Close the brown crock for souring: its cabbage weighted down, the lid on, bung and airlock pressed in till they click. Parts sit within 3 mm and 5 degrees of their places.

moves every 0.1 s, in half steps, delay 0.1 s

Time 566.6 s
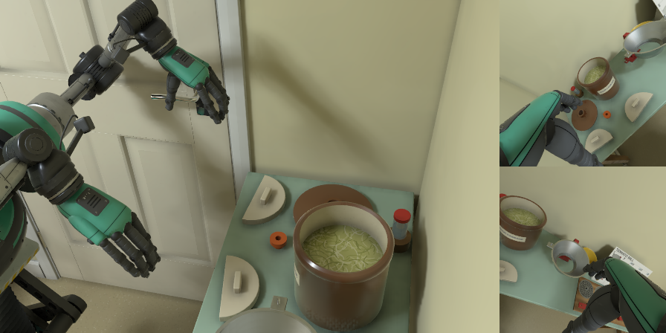C543 R440677397500600500592500460096t515488623i521606624m504606625r487607622l472604602e377648333 L460680489499600500408499539096t515512623i521394624m504394625r487393622l472396602e396688545

hold
B502500498
B507498494
B514497488
B522495482
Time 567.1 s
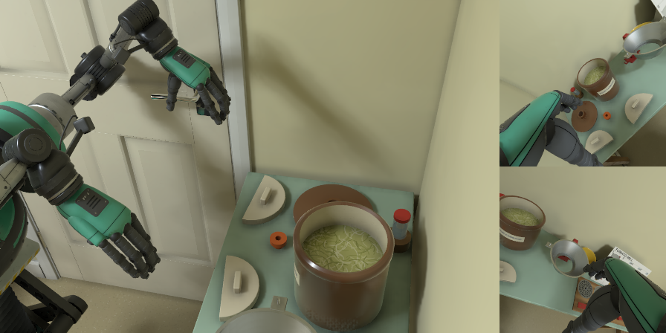C543 R440677396500600500591499459096t515488623i521606624m504606625r487607622l472604602e377648332 L462680488499600500408500540096t515512623i521394624m504394625r487393622l472396602e397688544

B529493476
B535491471
L503500497 B539490467
B541490464
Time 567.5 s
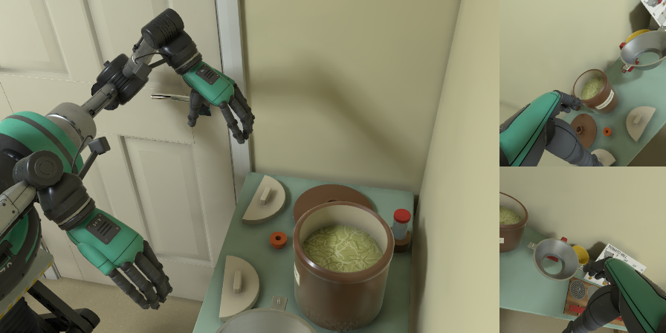C543 R447677381500600500588500453096t515488623i521606624m504606625r487607622l472604602e379648323 L476680471499600500411499546096t515512623i521394624m504394625r487393622l472396602e413688534

B542489463
B542489463
R498498500 B542490464
B539491467
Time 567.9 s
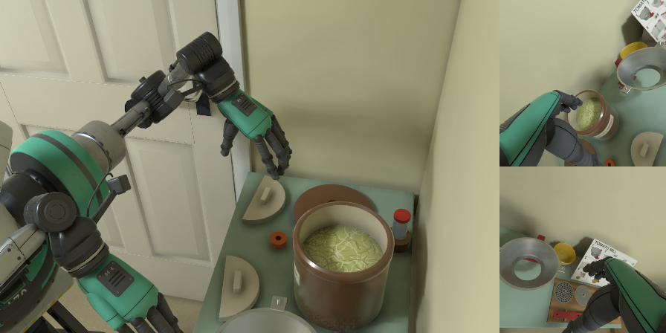C543 R456677359500600500583500444096t515488623i521606624m504606625r487607622l472604602e382648309 L493680446499600500416499555096t515512623i521394624m504394625r487393622l472396602e436688515

B535492470
B530493475
B524494480
B516496486
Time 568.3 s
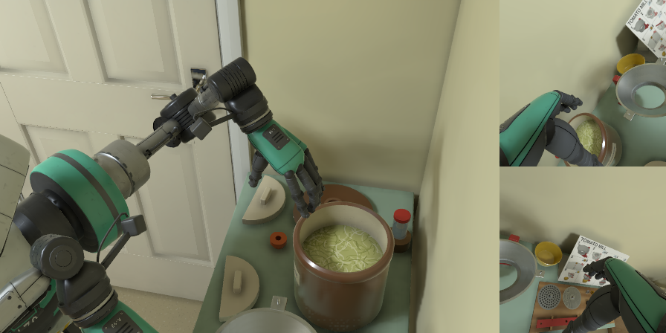C543 R461677341500600500578500438096t515488623i521606624m504606625r487607622l472604602e383648297 L505680424499600501421499561096t515512623i521394624m504394625r487393622l472396602e455688497

B508498492
hold
hold
hold
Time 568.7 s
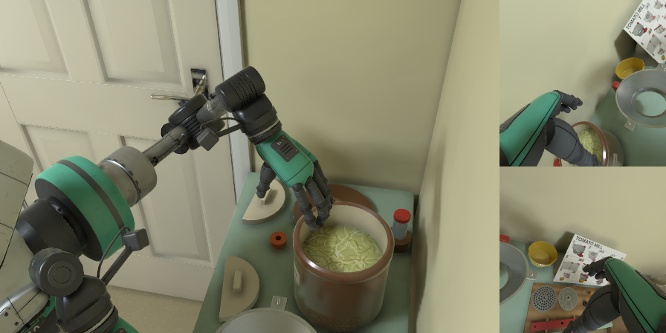C543 R461677337500600500577500436096t515488623i521606624m504606625r487607622l472604602e383648293 L507680419499600501422499563096t515512623i521394624m504394625r487393622l472396602e461688491

hold
hold
hold
Lr500503501
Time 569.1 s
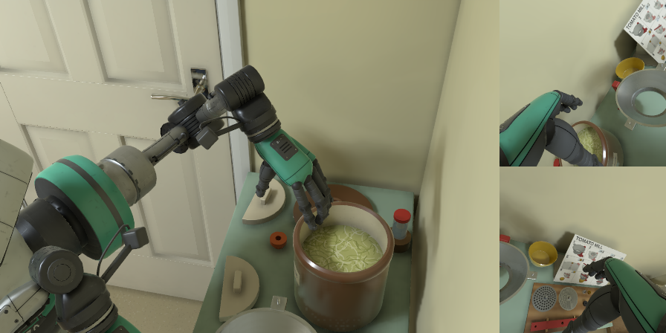C543 R461677337500600500577500436096t515488623i521606624m504606625r487607622l472604602e383648293 L507680419499600501422499563096t515512623i521394624m504394625r487393622l472396602e460688491

Li501500500m501500500r500525500l501510505
Li502500500m502500500r501555484l504540505
Li502500500r502558458l507562483
Lr502536446l506551456
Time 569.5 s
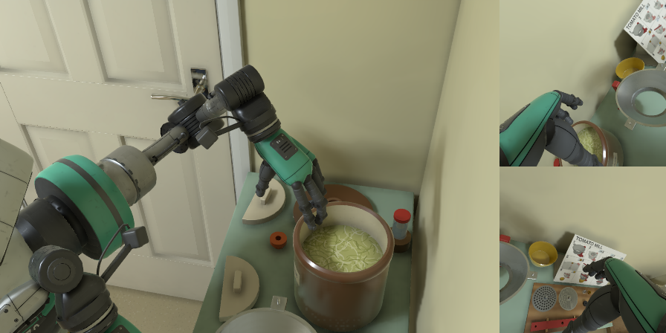C543 R461677337500600500577500436096t515488623i521606624m504606625r487607622l472604602e383648293 L507680420499600500422499563096t515512623i523395624m505394625r488437614l475425609e460688491

Lr501511463l503523457
Ll500501477
Ll500499494
L498502502500504500500t500497501i500506501m500503500l500499496
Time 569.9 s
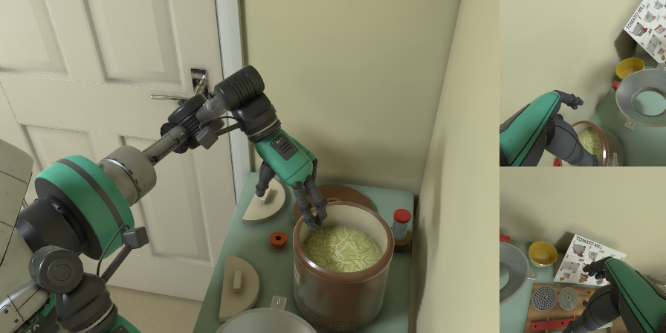C543 R461677337500600500577500436096t515488623i521606624m504606625r487607622l472604602e383648293 L507680420499600500422499563096t515512623i523394624m506394625r490460567l478461563e460688491

L490512508500514500500t500491501i500512501m500509500
L480524516502530500500t500488501i501514501m500512500
L470538524502546502500t500488500i501512500m500512500
L464548528502558502500t500489500i500511500m500512500
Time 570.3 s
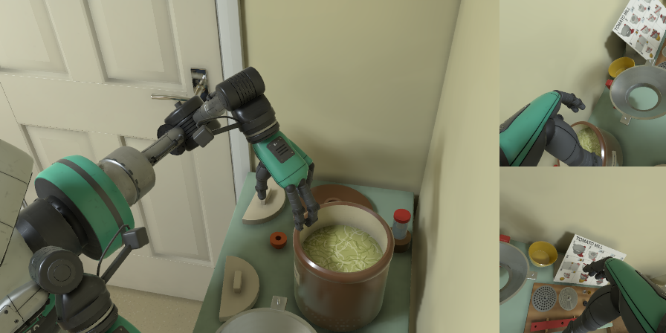C543 R461677337500600500577500436096t515488623i521606624m504606625r487607622l472604602e383648293 L504683422499600501432498573080t515502624i524408626m506404625r490460567l478461560e458690493

L460556530502564502500t500488500i500511500m500512500
L462558530504566502500t500486500i500511500m500512500
L464560530504564502500t500488500i500512500m500512500e464528512
L468560528504564500500t500490500i500505500m500511500e464522512
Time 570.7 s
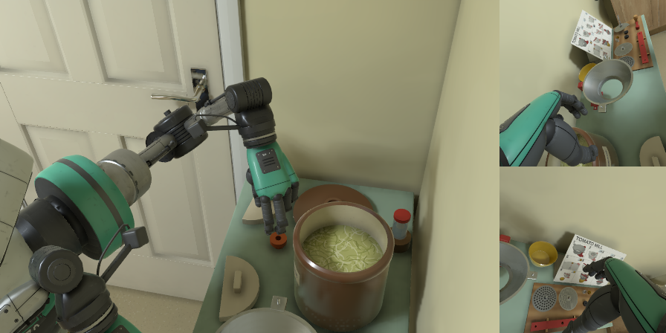C543 R461677337500600500577500436096t515488623i521606624m504606625r487607622l472604602e383648293 L497694428499600504469496595050t515486624i524423626m506420625r490460567l478461560e450698496

L470564524504564500500t500498500i500504500m500505500
L474566522504566500500t500498500m500503500
L478570522504566500500t500501500r501500499
L480570520504564500500t501489498i499506498m500506498r501500498l501500498
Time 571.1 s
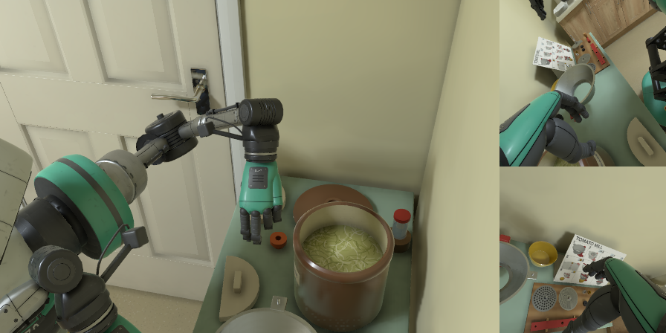C543 R461677337500600500577500436096t515488623i521606624m504606625r487607622l472604602e383648293 L491708433501600506513494599038t515481624i524428626m506428625r490460567l478461560e444703498

L482570518504564498500t500498500i500501500m500501500r500500499l501500500
L482570516504564498500t500492498i500504499m500504499l500500499e492500504
L482570518502564498500t499503501i500497501m501498501r500500501l500500501e496496502
L480570518502564498500e496496502
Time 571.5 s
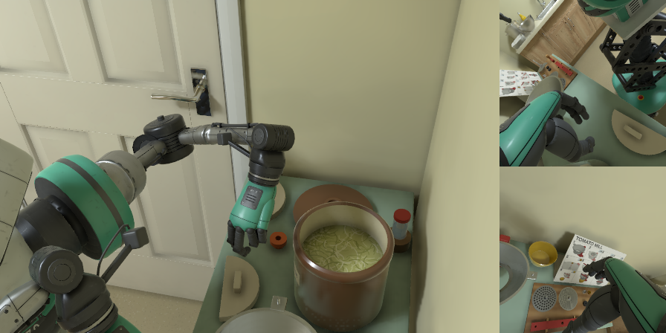C543 R461677337500600500577500436096t515488623i521606624m504606625r487607622l472604602e383648293 L487722436505600507555491583028t515474623i524432625m506431624r490460565l479461559e442705498

L482570518502566496500m500497501
L482570516504566496500t500501500
L482572516502564496500
L482572518502564496500
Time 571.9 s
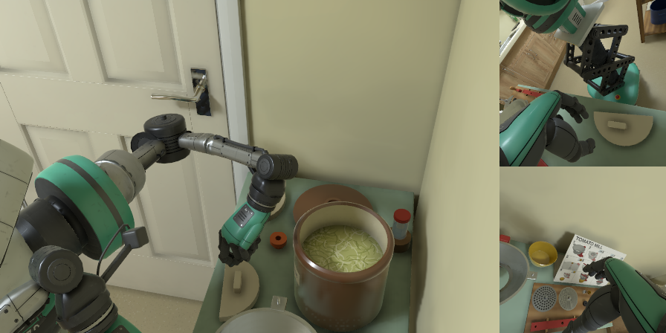C543 R461677337500600500577500436096t515488623i521606624m504606625r487607622l472604602e383648293 L484736440509599506585489551034t515478624i523429626m506429625r490460566l479461560e441704498

L484570518502564496500e498490504
L484566518502562496500
L486556514500552498500
L490544510500540498500
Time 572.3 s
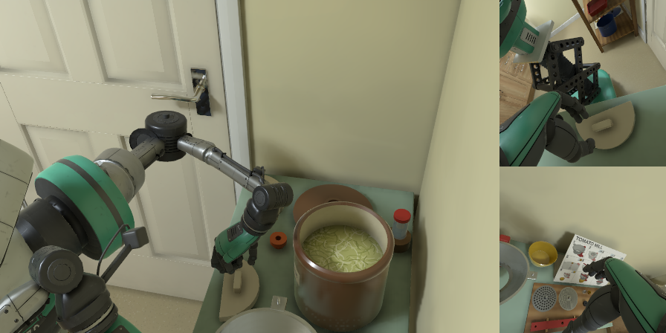C543 R461677337500600500577500436096t515488623i521606624m504606625r487607622l472604602e383648293 L480750443513599502599487510034t515478624i523429626m506428625r490460566l479461560e441703499

L494530504500524498500
L498518502500512498500
hold
hold
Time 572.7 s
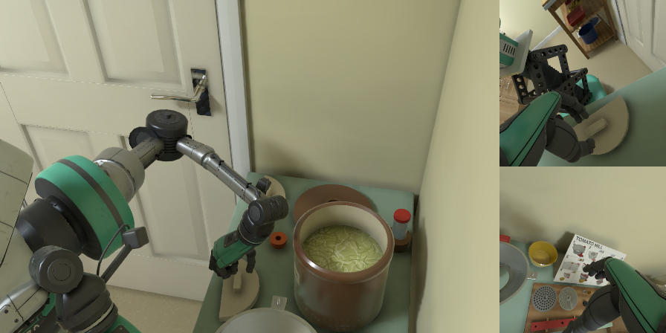C543 R461677337500600500577500436096t515488623i521606624m504606625r487607622l472604602e383648293 L479756444514599499599486495034t515478624i523429626m506428625r490460566l479461560e441703499

hold
L500500500
Li500501500m500501500
L498510502t500495500i500506500m500505500
L494528504
L492542504i500506500m500505500
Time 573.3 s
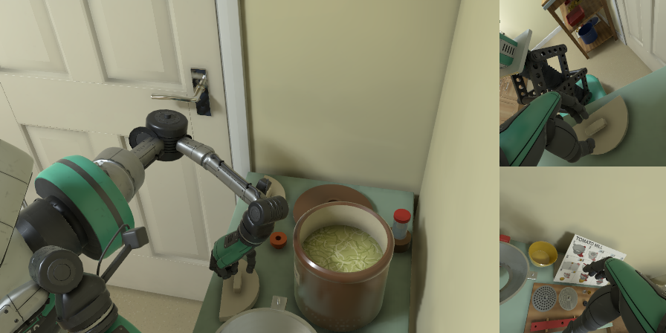C543 R461677337500600500577500436096t515488623i521606624m504606625r487607622l472604602e383648293 L479756444514599499599486495031t515477624i523431626m506430626r490460566l479461560e441703499

L494548504t500496500i500506500m500505500
L496540502t500496500i500506500m500505500e500494502
L498528500t500496500i500506500m500506500
L500514500t500496500i500501500m500506500
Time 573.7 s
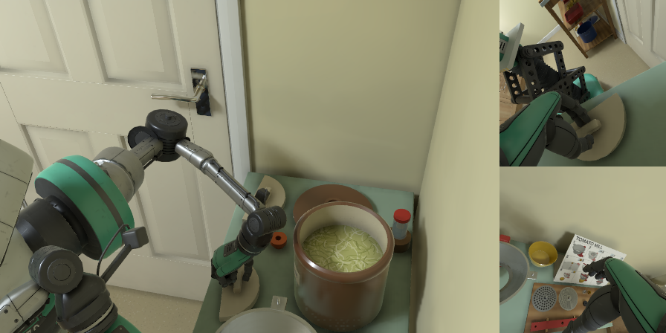C543 R461677337500600500577500436096t515488623i521606624m504606625r487607622l472604602e383648293 L478765445514599499599486495018t515471624i523438626m506437626r490460566l479461560e440703499

Lt500496500m500503500
Lt500497499i500505499m500502499
Lt501489497i499509498m500506497r500500498l500500498
Lt502481493i498512496m500510495r500500497l501500497
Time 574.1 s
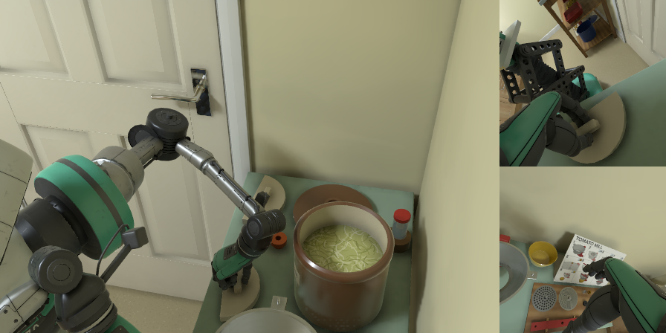C543 R461677337500600500577500436096t515488623i521606624m504606625r487607622l472604602e383648293 L478767445514599499599486495014t515469625i524440626m506440626r490460566l479461560e440702499

Lt502479492i498512495
Lt502478492m499510495r500500497l501499497
Li498512496m499510496r500500497
Lr500500497l500500498
